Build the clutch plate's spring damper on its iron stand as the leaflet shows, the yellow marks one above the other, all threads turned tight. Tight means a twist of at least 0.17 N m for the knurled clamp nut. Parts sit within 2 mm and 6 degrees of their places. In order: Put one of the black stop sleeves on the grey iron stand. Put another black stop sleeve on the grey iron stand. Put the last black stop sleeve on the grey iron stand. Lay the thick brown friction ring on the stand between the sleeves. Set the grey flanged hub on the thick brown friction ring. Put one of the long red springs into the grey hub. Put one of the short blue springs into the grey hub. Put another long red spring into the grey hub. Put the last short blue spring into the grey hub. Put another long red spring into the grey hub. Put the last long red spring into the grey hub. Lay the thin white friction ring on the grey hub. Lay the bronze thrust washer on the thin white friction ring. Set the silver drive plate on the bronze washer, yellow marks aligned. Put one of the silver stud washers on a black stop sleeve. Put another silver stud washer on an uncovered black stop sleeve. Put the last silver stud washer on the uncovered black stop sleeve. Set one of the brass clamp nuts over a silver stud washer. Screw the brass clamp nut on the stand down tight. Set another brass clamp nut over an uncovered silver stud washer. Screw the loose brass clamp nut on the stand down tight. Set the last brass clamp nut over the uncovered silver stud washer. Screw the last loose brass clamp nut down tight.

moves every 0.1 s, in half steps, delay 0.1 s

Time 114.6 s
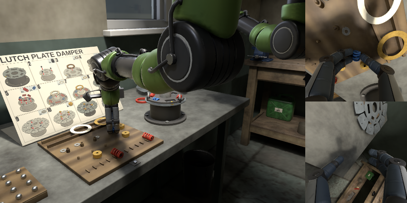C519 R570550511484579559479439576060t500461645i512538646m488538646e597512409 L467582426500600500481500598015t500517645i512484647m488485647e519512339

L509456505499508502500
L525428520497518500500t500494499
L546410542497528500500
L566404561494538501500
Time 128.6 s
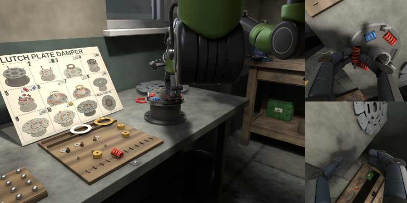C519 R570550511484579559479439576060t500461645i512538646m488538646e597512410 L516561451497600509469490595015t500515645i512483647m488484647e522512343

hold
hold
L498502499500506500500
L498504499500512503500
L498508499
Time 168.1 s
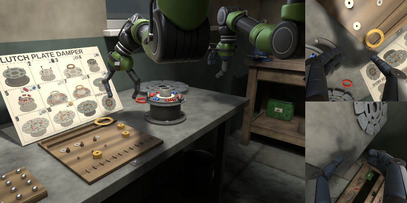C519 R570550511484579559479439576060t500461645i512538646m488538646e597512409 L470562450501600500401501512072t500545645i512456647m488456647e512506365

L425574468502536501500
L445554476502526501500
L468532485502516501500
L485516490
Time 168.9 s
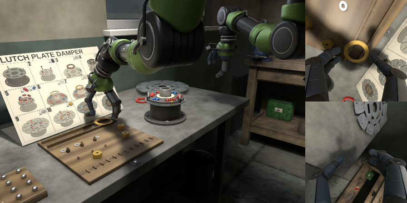C519 R570550511484579559479439576060t500461645i512538646m488538646e597512409 L455577444500600500407500536072t500545645i512456647m488456647e509507361

L498516499t500504500i500496500m500496500
L498532499
L498534499
L500526497m500498500
Lt500501500
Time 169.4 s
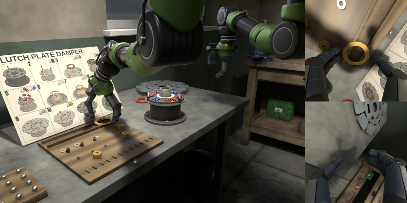C519 R570550511484579559479439576060t500461645i512538646m488538646e597512409 L455581444500600500407500536078t500548645i512453647m488453647e508507362

hold
hold
hold
Lt500495500i500504500m500504500
hold
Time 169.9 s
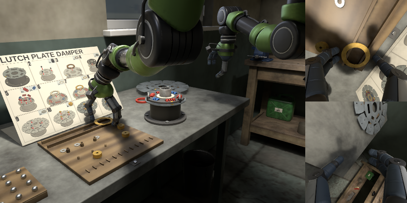C519 R570550511484579559479439576060t500461645i512538646m488538646e597512409 L455582444500600500406500535080t500549645i512452647m488452647e508507362

Lt500495500i500504500m500505500
Lt500495500i500505500m500505500
Lt500495500i500505500m500505500
Lt500495500i500505500m500505500
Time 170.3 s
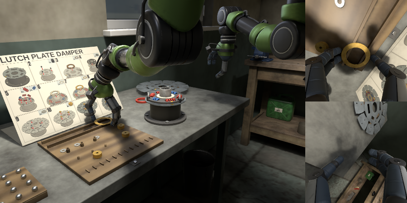C519 R570550511484579559479439576060t500461645i512538646m488538646e597512409 L455582444500600500407500535068t500542646i512458647m488458647e508507362

Lt500495500i500505500m500505500
Lt500499500i500501500m500501500
Lt500495499i500503499m500503499
Lt500494499i500504499m500504499
L506484499500498500500
L516456505500494500500i500505500m500505500
L538426513500486500500
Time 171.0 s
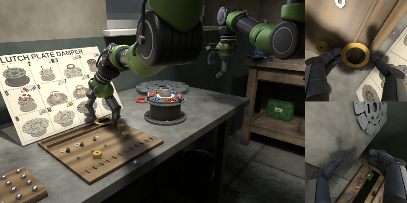C519 R570550511484579559479439576060t500461645i512538646m488538646e597512409 L455582444500600500406500535063t500540645i512460646m488460646e508507362

L565406524500478500500
L589400530500472500500
L602396536500470500500
L610402539500468500500
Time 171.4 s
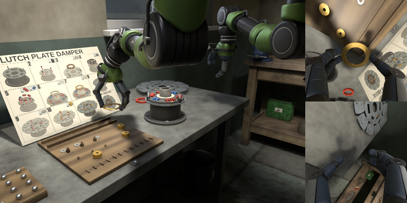C519 R570550511484579559479439576060t500461645i512538646m488538646e597512409 L465567448500600500403500524063t500540645i512460647m488460647e511507362

L617412543500468500500
L627432546498468499500
L635456549498468499500
L639476550498468499500
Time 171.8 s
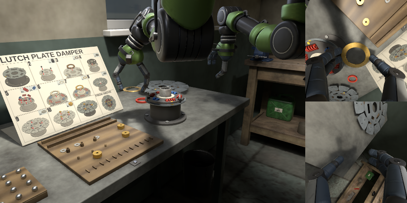C519 R570550511484579559479439576060t500461645i512538646m488538646e597512409 L484554455500600500400500507063t500540645i512460647m488460647e515506367

L642488550500468500500
L629500544500472500500
L605514535501476498500
L569522522500482497500
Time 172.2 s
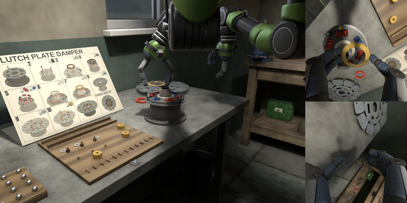C519 R570550511484579559479439576060t500461645i512538646m488538646e597512409 L505553463499600500401499490063t500540645i512460647m488460647e522502377

L535520510
L513512503
hold
hold
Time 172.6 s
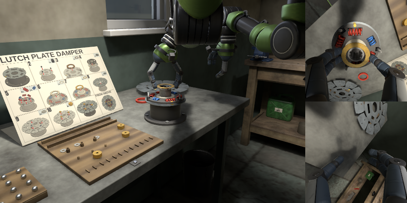C519 R570550511484579559479439576060t500461645i512538646m488538646e597512409 L512556466500600500401500483063t500540645i512460647m488460647e524499382

hold
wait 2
L500508497
L500518497
L500528497
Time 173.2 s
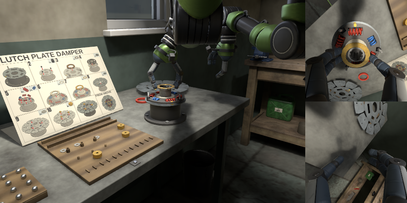C519 R570550511484579559479439576060t500461645i512538646m488538646e597512409 L512557466500600500401500484063t500540645i512460647m488460647e524499382

L501530496
L500528497
L500522497
L500514497
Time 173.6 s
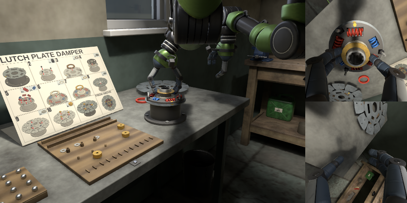C519 R570550511484579559479439576060t500461645i512538646m488538646e597512409 L512561466500600500401500484063t500540645i512460647m488460647e524499382

L500506497502500501500
hold
hold
hold
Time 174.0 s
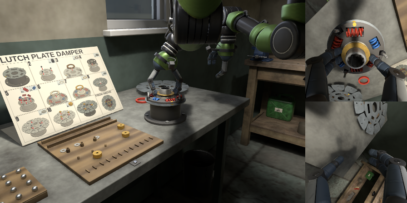C519 R570550511484579559479439576060t500461645i512538646m488538646e597512409 L512563466500600500401500484063t500540645i512460647m488460647e524499382

R477498500505480504500t500504500i500496500m500496500 Lt500496500i500504500m500503500
R450500501508460509500t500512500i500488500m500488500 Lt500499500i500501500m500501500
R423502494512434514500t500512500 Lt500501500i500499500m500499500
R406502486513418516500t500512500i500488500m500488500 L500494497t500502500i500498500m500498500
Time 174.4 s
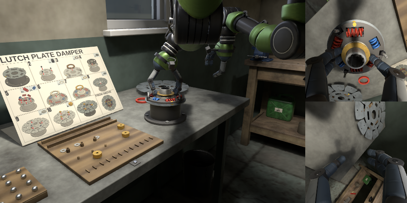C519 R566550511475577558472436572047t500468646i512532647m488532647e597512409 L512563466500600500401500484064t500541645i512459647m488460647e525499382

R399500478515408517500t500502500i500498500m500498500 L500472497t500503500i500496500m500496500
R400498471519404518500t500510497i500493498m500493498 L497446495t500503500
R405496465522404518500t500504500i500495500m500495500 L474422484503496500500t500503500i500498500m500498500
R411496457526404516500i500496500m500496500 L447412467507492501500
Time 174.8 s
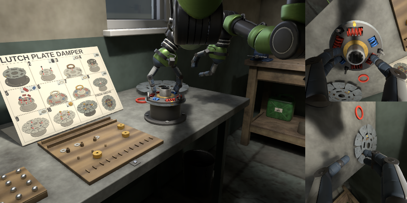C519 R549550508442569543449428546029t500478644i512523646m488523646e597512410 L511558466500600500401500484071t500544645i512456647m488456647e524499382

R419496451529404515500t500500501i500500501m500500501 L414420447513488500500
R427496447530404514500t500510497i500493498m500493498 L395438429518484499500
R437498444534404512500t500501500i500499500m500499500 L385464413524478496500
R447500445535406510500t500504499i500497499m500497499 L384488402529472495500
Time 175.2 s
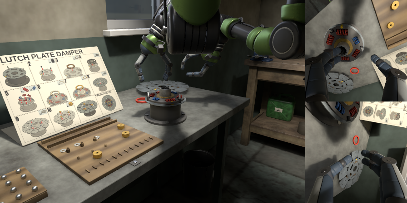C519 R536549500421559516441419504019t500483644i512519645m488519645e597512411 L499546458500600508403502477072t500545645i512456647m488456647e521503374

R457504448535414510500t500495501i500502501m500502501 L391510392539464490500
R468506454534424509500t500496501 L402526388547456486500
R480506464525444507500 L423536392556446481500
R489502476517464504500 L442538400561438475500
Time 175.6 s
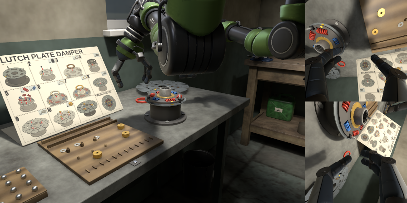C519 R529550492417554488453419464023t500480645i512519646m488519646e597512412 L481548442503596529409515460072t500545645i512456647m488456647e517510355

R496500486509482502500 L462532416565434470500
R498500493504492501500 L477522430565432467500
L487510443564432464500
R501500498502498501500 L490502451562432465500
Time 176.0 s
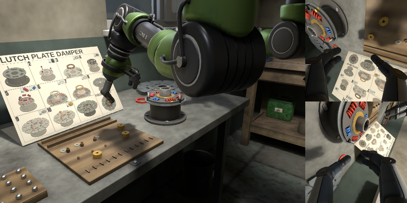C519 R528550490418554481459421454024t500479645i512520646m488520646e597512412 L475553430501579561433545442072t500545645i512456647m488456647e523512332

L493494461554438464500
L495490468546446468500
L498488478534462476500
L498492486520476485500
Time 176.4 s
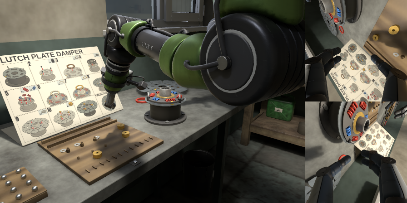C519 R528551490418553481460421454024t500479645i512520646m488520646e597512412 L473551425490559580464573442072t500545645i512456647m488456647e532510319

L501496493511488493500
hold
hold
hold
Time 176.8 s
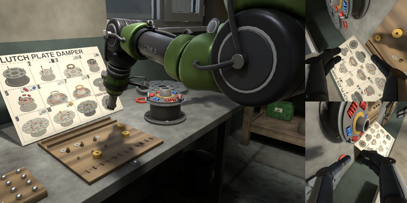C519 R528551490418553481460421454024t500479645i512520646m488520646e597512412 L473551424486554583472578445072t500545645i512456647m488456647e534509316

hold
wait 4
B501497498
B504489492
L503498500 B509476484
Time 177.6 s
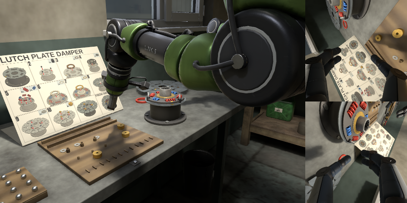C519 R528550490418553481460421454024t500479645i512520646m488520646e597512412 L473551424487554583472578445072t500545645i512456647m488456647e535509316

L506498505500500500500 B514463475
L507500510 B518452468
B521444463
B522439460
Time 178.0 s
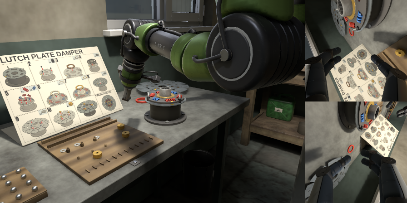C519 R544550509416553488456421457024t500479645i512520646m488520646e606512424 L485551447493553584468579447072t500545645i512456647m488456647e537509332

B522438458
L501498494 B521439459
B520444462
B518451467
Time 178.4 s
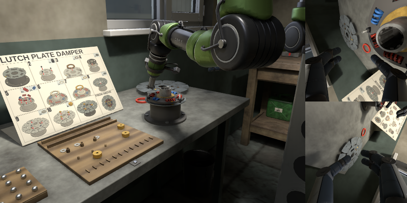C519 R573551537415553497452421462024t500479645i512520646m488520646e624512444 L507551483503554584462578451072t500545645i512456647m488456647e545509361

B514461473
B510473481
B506486490
hold
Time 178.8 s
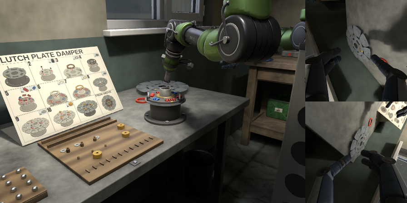C519 R592551552415553503449421466024t500479645i512520646m488520646e637512456 L522551502509554584458578454072t500545645i512456647m488456647e552509380

R493496491501500498500
hold
hold
hold
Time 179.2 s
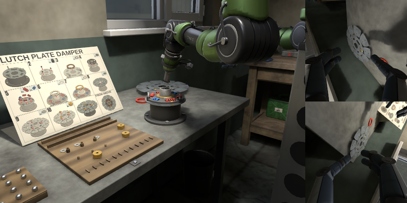C519 R591550550416554503449421466024t500479645i512520646m488520646e638512457 L521551501509553584459579454072t500545645i512456647m488456647e552509381

hold
hold
hold
hold
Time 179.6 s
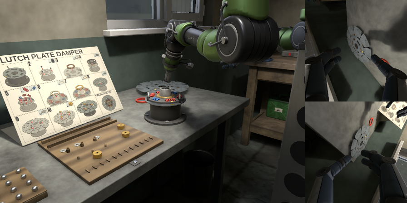C519 R592551552416554503449421466024t500479645i512520646m488520646e638512458 L522551502509554584458578454072t500545645i512456647m488456647e552509382

R496500498 L496500498t500499500i500501500m500501500
R480510515 L478510515t500491500i500509500m500509500
R459522535 L457522534t500488500i500512500m500512500
R434536557 L431536553t500488500i500512500m500512500
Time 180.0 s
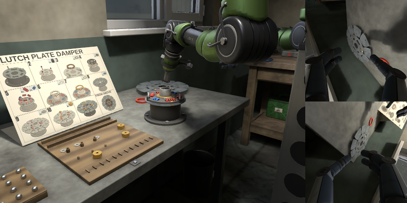C519 R590551552416554503449421466024t500479645i512520646m488520646e638512458 L520551503509554584458579454063t500540645i512460647m488460647e552510382

R417548571 L414548568t500488500i500512500m500512500
R405552579 L402554575t500488500i500512500m500512500
R402554582 L397556578t500499500i500502500m500502500
R400554581 L396554579t500495499i500504499m500504499
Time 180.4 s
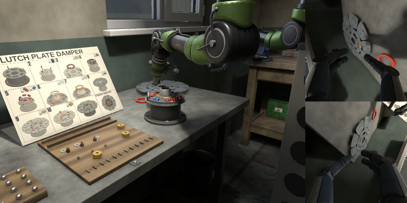C519 R577559563416553503449421466024t500479645i512520646m488520646e636512470 L507559514509554584458579454034t500526645i512474647m488475647e548512395

R402554580 L397554578t500498500i500502500m500502500
R402554580 L397552578t500495499i500504499m500504499
R402554580 L400554577t500495499i500505499m500505499
R408556572 L408556572t500501500i500501500m500501500
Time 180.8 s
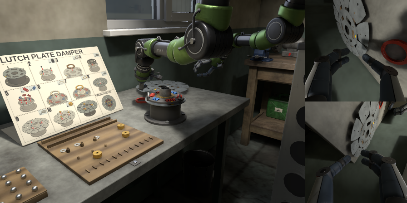C519 R561568577415553503449421466024t500479645i512520646m488520646e629509487 L490568527510553584458579455029t500523645i512477646m488477646e539511413

R420558559 L423558563t500498500i500502500m500502500
R444554535 L452556545500498500500t500500501m500501501
R468548513 L478550525t500499500i500501500m500501500
R487534499 L498534510t500500501i500501501
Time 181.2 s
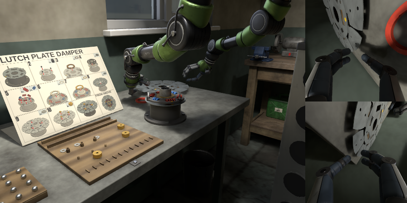C519 R549578586415553503449421466024t500479645i512520646m488520646e620501504 L478578537509553584459579455026t500522645i512479646m488479646e527507428

R496518494 L504518502t500498500i500502500m500502500
R500506496 Lt500500501i500501500m500501500
L503502499
hold
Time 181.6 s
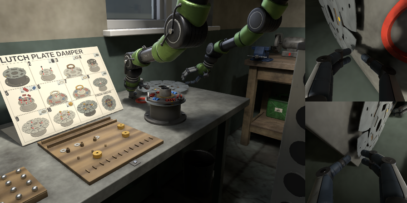C519 R548581586416553503449421466024t500479645i512520646m488520646e617498507 L479581538509553584459579454024t500521646i512480646m488480646e526506431

hold
hold
R501498498
hold
hold
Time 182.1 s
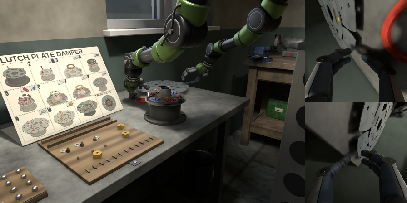C519 R547581586416554503449421466024t500479645i512520646m488520646e617498507 L479581538509553584459579454024t500522646i512480646m488480646e526506432

R501498498502500501500
hold
hold
hold
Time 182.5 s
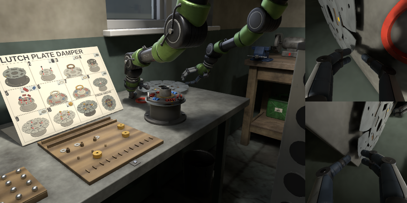C519 R547581586416553504449421465024t500479645i512520646m488520646e617498507 L479581538509553584459579454024t500522646i512480646m488480646e526506432

hold
hold
R502496496
L501496498
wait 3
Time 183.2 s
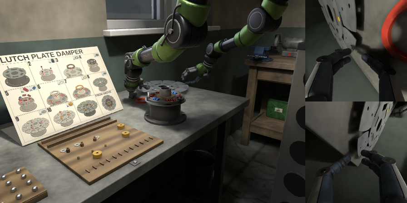C519 R547581586416553504449421465024t500479645i512520646m488520646e618499507 L479581538509553584459579454024t500522646i512480646m488480646e526506431

R492502492 L510502507
R484506487 L517504516
R474506480 L526504524
R469502476 L531502529
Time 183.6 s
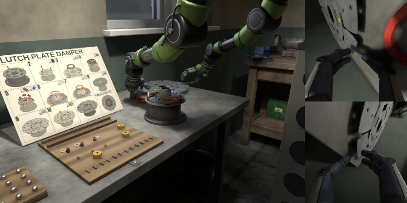C519 R546582585415553504449421465024t500479645i512520646m488520646e617498507 L480582539509553584459579454024t500522646i512480646m488480646e526505432

R467500475 L532500527
R471498477 L529498523
R479498482 L522498516
R488498488 L513498510t500500499
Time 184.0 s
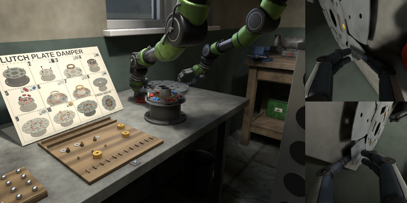C519 R541582582416553504449421465024t500479645i512520646m488520646e615499505 L485582544509553584459579454024t500522646i512480646m488480646e526505435

R494498493
hold
L503498499
hold
hold
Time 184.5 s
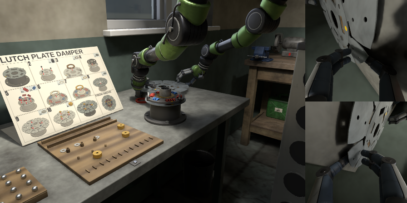C519 R540582581416553504449421465024t500479645i512520646m488520646e615499504 L486582545509553584459579454024t500521645i512480646m488480646e527504436

hold
Rt500505500i500496500m500496500 Lt500496500i500505500m500504500
hold
Ri500496500m500496500 Lt500496500m500504500
Rt500505500i500496500m500496500 Lt500496500i500505500m500504500
